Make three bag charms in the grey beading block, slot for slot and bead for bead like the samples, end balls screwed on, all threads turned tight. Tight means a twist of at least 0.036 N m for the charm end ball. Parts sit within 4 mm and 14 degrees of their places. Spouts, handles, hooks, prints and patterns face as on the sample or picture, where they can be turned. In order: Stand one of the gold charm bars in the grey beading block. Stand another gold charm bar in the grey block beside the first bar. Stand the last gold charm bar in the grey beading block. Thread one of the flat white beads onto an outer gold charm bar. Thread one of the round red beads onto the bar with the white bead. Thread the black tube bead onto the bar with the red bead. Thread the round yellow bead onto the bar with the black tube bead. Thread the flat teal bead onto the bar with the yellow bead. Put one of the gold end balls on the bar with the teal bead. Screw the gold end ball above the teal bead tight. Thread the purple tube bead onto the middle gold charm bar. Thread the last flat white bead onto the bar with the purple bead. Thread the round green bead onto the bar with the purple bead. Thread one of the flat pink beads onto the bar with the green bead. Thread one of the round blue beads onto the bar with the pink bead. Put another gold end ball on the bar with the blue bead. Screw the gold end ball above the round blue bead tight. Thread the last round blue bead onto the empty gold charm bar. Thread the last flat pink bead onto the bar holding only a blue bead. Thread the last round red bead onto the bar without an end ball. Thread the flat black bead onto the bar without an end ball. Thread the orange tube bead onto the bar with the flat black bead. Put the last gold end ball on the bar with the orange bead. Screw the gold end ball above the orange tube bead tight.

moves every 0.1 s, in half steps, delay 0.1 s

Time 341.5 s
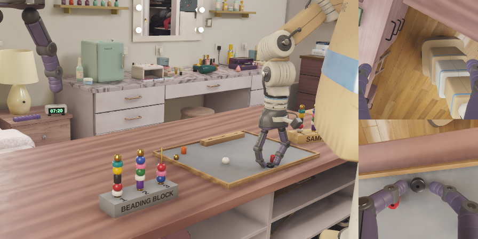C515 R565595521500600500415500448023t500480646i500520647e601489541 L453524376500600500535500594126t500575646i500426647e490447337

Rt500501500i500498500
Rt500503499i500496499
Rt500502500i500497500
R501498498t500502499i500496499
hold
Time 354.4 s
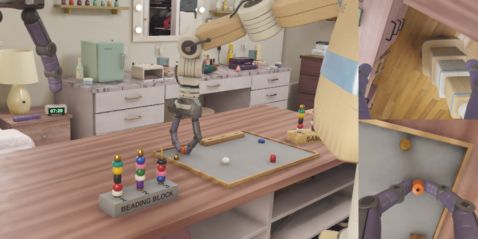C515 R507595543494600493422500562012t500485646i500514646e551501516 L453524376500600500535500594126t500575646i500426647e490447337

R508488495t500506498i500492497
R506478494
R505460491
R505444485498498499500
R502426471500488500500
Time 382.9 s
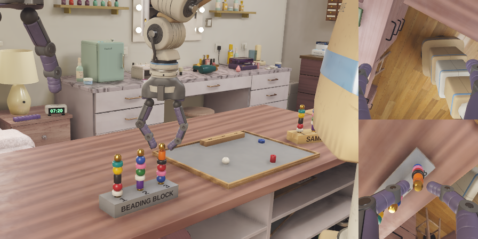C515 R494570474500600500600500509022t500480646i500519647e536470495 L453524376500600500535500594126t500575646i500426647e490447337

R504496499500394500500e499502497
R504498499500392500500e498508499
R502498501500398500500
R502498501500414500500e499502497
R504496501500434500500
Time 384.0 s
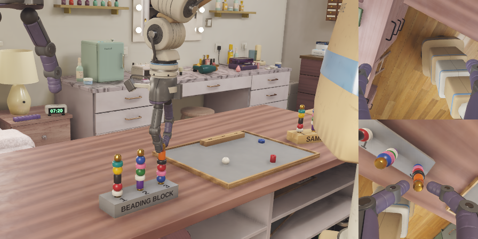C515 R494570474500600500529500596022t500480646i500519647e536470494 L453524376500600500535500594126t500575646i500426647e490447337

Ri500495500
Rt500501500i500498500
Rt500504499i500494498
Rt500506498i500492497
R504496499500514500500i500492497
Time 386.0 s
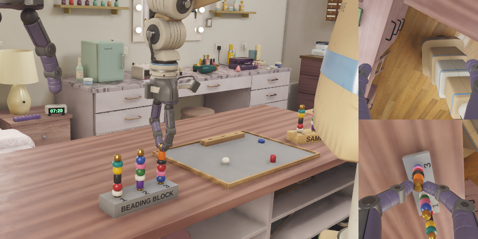C515 R493570474500600500525500403010t500486646i500513646e537479498 L453524376500600500535500594126t500575646i500426647e490447337

R504496501500606500500
R503496499500606500500e497500497
R504500501500608500500e498500495
R504496501500608500500
R504496499500608500500e498500495
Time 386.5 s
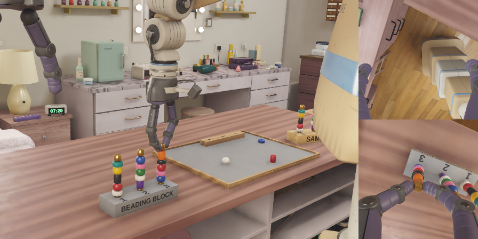C515 R493570474500600500433500426010t500486646i500513646e537479498 L453524376500600500535500594126t500575646i500426647e490446337

R506500500500606500500e498496495
R504496499500608500500
R504496499500606500500e498500495
R504498501500594500500
R504498501500576500500
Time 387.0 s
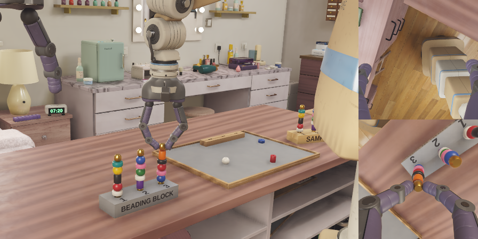C515 R494570474500600500400500503010t500486646i500513646e537478498 L453524376500600500535500594126t500575646i500426647e490446337

R504498501500552500500
R504496499500524500500
R504496499
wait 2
Rt500502499i500496499
Rt500499500i500499500
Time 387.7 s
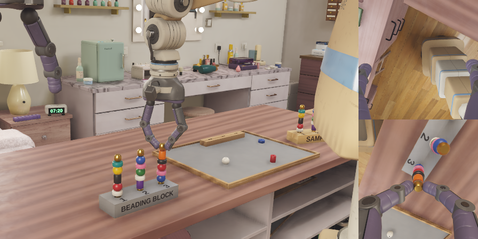C515 R494570474500600500406500534011t500486646i500513646e537480499 L453524376500600500535500594126t500575646i500426647e490446337

Rt500498500i500502500
Rt500496500i500504500
Ri500504500
Ri500504500
Rt500498500
Ri500502500
R504498499502488501500
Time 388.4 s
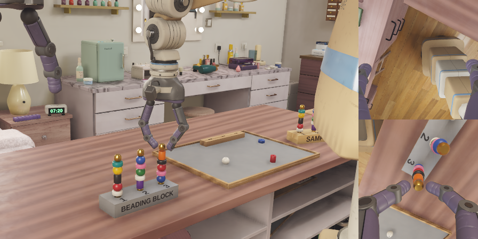C515 R494570474500600500406500534021t500481646i500518646e537480499 L453524376500600500535500594126t500575646i500426647e490446337

R504498499500464500500
R502498501500438500500e496482494
R502498501499414502500
R504496501500400500500
R504496501500394500500
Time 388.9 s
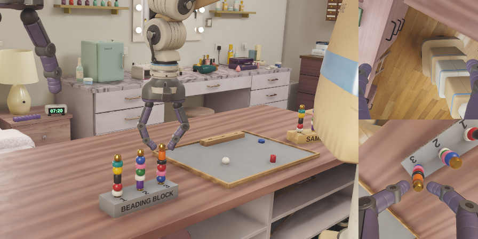C515 R494570474500600500401500483022t500480646i500519646e537477498 L453524376500600500535500594126t500575646i500426647e490447337

R504498499500392500500
R504498499500394500500e497478486
R504498499500394500500
R503496499500396500500
R502498501500396500500e497498490
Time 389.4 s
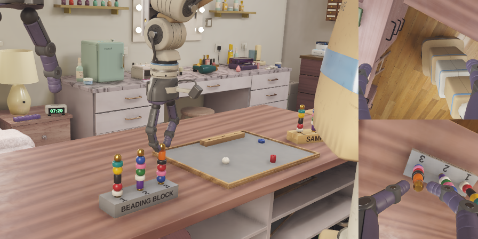C515 R494570474500600500469500405022t500480646i500519646e536470495 L453524376500600500535500594126t500575646i500426647e490447337

R504496501500396500500e498504495
R504498501500394500500e499504497
R504496501500394500500e498504495
R504498499500394500500e498502495
R504496499500394500500e498502495
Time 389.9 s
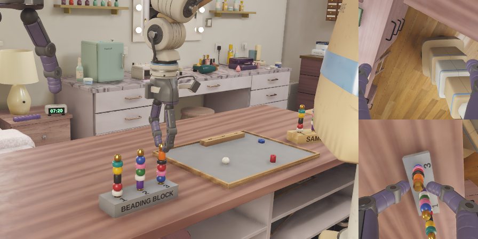C515 R494570474500600500560500420022t500480646i500519646e537470495 L453524376500600500535500594126t500575646i500426647e490447337

R504498499500392500500e497508497
R502498501500394500500
R502498501500396500500e498504495
R504498499500394500500e499504497
R504498501500394500500e499502497
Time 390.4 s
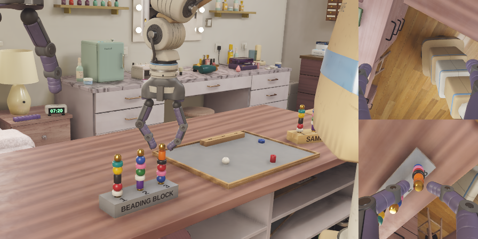C515 R494570474500600500600500506022t500480646i500519646e536470495 L453524376500600500535500594126t500575646i500426647e490447337

R504496501500394500500e499502497
R504496501500394500500e498508499
R504498501500396500500
R502498501500404500500e499502497
R503498499500422500500
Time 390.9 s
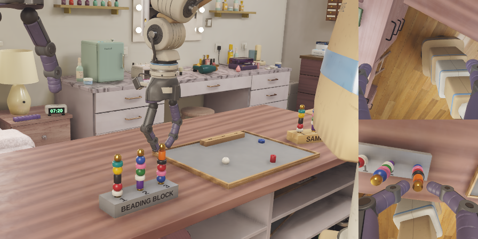C515 R494570474500600500553500585022t500480646i500519646e536470494 L453524376500600500535500594126t500575646i500426647e490447337

R504498499500450500500
R504496499500478500500
hold
R502498501499500502500
hold
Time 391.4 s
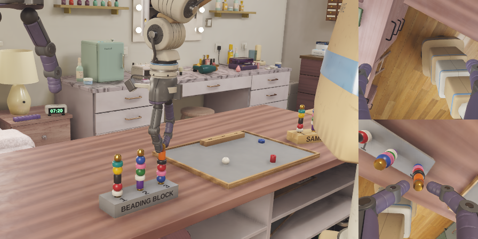C515 R494570474500600500533500595022t500480646i500519646e536469494 L453524376500600500535500594126t500575646i500426647e490447337

hold
R504496501t500504500i500496500
hold
Rt500504500i500496500
Rt500504500i500495500
R504498501i500496499
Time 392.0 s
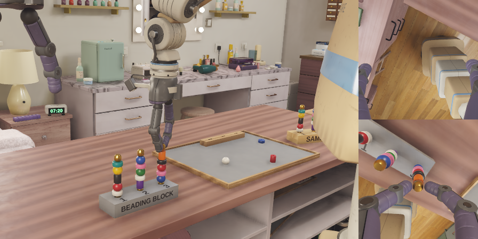C515 R494570474500600500533500594012t500485646i500515647e537469494 L453524376500600500535500594126t500575646i500426647e490447337

Ri500497500
Rt500502499i500496498
Rt500505498i500493497
R504498499500512500500
R504498499500536500500t500505498i500492498
R504496501500562500500t500505498i500493498
R502498501500586500500
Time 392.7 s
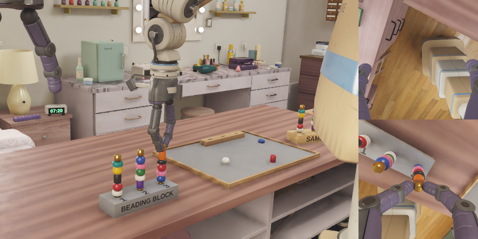C515 R494570474500600500544500590010t500486646i500513646e537470495 L453524376500600500535500594126t500575646i500426647e490447337

R502498501500600500500
R504498499500606500500
R504498499500606500500
R504498499500606500500
R504498501500604500500
